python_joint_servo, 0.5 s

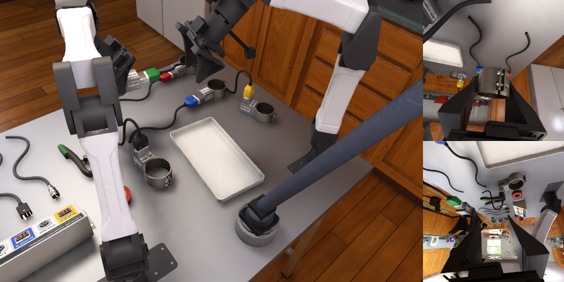R joints 41 2 79 64 71 -37, 319 -33 1048, 20 60 -77, -98 15 -14, 56. L joints 17 36 53 75 56 -66, 489 106 948, 5 -59 -80, 100 5 3, 56. Camera -234 371 1533, 52 -45 -73, -59 -80 7
right.servo_j([0.720, 0.026, 1.382, 1.116, 1.241, -0.644])
right.gripper.move(0.056)
left.servo_j([0.297, 0.632, 0.922, 1.315, 0.986, -1.149])
left.gripper.move(0.056)

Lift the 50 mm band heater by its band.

right.servo_j([0.689, 0.105, 1.281, 1.168, 1.166, -0.696])
left.servo_j([0.337, 0.177, 1.403, 1.253, 1.014, -1.030])
left.gripper.move(0.046)
